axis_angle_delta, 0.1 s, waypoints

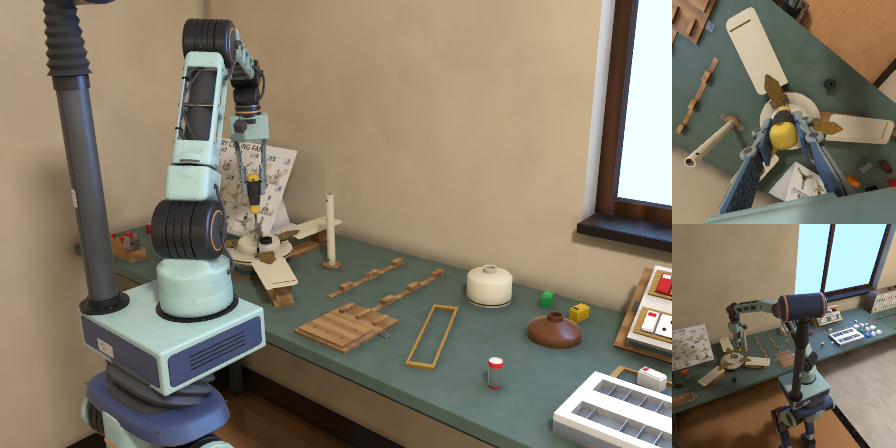R 449 319 254, -1 -2 -100, -77 64 0, 31. Base. Camera -609 -947 689, 70 65 -31, 67 -74 -3

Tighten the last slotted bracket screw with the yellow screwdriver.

position: 0.0 0.0 0.2; rotation: -0.72 -0.56 0.40 0.6; gripper: 2.1
base: 0.0 -0.1 0.0
